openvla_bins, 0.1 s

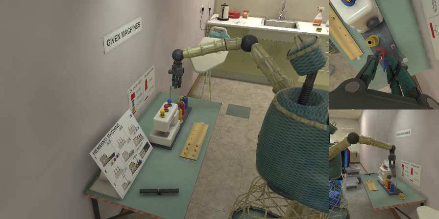R 89 -185 1971, -3 84 54, -44 -49 75, 26. Base. Camera 1933, 2 -84 -54

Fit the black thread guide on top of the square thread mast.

128 128 128 128 128 128 60 128 128 132
